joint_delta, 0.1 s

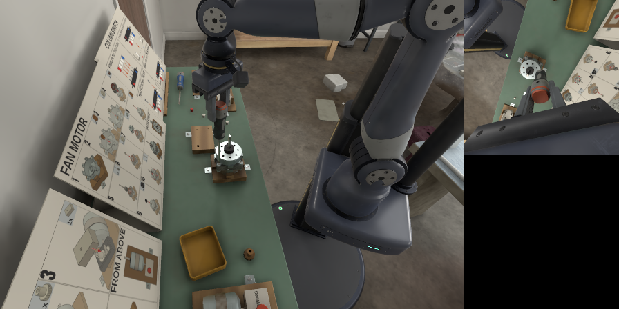R joints 78 17 78 0 85 -148, 141 -399 256, 0 0 -100, 94 -35 0, 30. Torso joints 443. Base. Camera 592 -210 652, -63 -20 -75, -36 93 5

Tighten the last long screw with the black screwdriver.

R502500520500481633491 T499 B500500500
